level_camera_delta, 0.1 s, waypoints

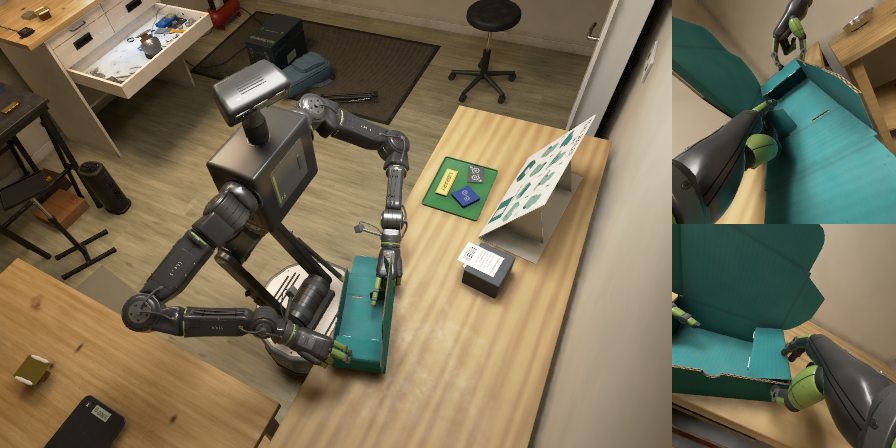R -135 1206 486, 34 94 6, 85 -27 -46, 53, tips 17 25 124, 24 94 124, 5 93 125, -10 41 66, -21 39 59. L 11 1278 703, -7 93 -37, 13 38 92, 0, tips 20 -89 77, 36 -141 99, 6 -40 64, -10 -38 58, -22 -38 54. Base. Camera 2138, -8 79 60, 99 11 0

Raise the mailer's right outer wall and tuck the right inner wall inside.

R500500500501500501497t501502499i499499500m501498500l500501499 L500503500502500499500t500500500i486493491m500501500r500500500l500500500 B500500500
